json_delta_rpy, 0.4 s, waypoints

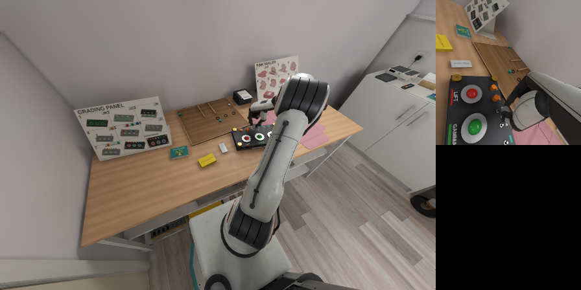R 555 -368 82, 0 1 -100, 83 56 0, 3, tips 21 49 176, 23 84 178, 10 63 92, -14 59 82, -31 59 74. Base. Camera 11 124 732, 58 -25 -78, -40 -92 0

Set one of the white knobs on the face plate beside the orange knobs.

{"arm": {"position": {"x": -1.1, "y": 0.8, "z": -1.3}, "rotation": {"roll": -0.1, "pitch": 0.1, "yaw": 0.1}, "grip": 0.00, "thumb": {"thumb_x": 0.9, "thumb_y": 6.6, "thumb_z": -1.8}, "index": {"index_x": 0.7, "index_y": -6.1, "index_z": -1.4}, "middle": {"middle_x": -0.1, "middle_y": -0.1, "middle_z": -0.2}, "ring": {"ring_x": -0.3, "ring_y": 0.4, "ring_z": 0.0}, "little": {"little_x": 0.5, "little_y": 0.0, "little_z": -0.2}}, "base": {"forward": 0.0, "left": 0.1, "turn_left": 0.0}}
